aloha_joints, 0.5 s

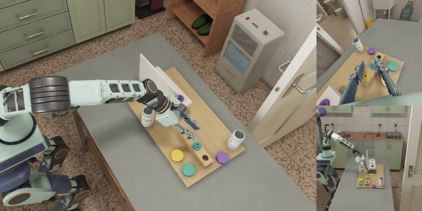R joints 66 44 52 106 71 -40 101, 597 -369 154, 51 -53 -68, -72 -70 0, 37. Torso joints 339. Base. Camera 110 -702 1142, 36 42 -83, 83 -55 8
[1.155, 0.766, 0.906, 1.854, 1.234, -0.696, 1.764, 0.27, 0.339, 0.000, 0.000, 0.000]

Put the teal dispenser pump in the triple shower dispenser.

[1.180, 0.829, 0.879, 1.873, 1.087, -0.655, 1.821, 0.27, 0.339, 0.000, 0.000, 0.000]
